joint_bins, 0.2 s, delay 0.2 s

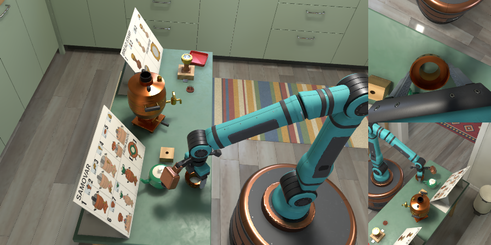R joints -12 -6 123 0 63 -28, 541 105 40, 0 0 -100, -64 77 0, 85. Base. Camera 550 828 1194, 5 -66 -75, -99 -11 4

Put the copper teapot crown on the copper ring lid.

128 126 125 128 133 128 175 128 128 128
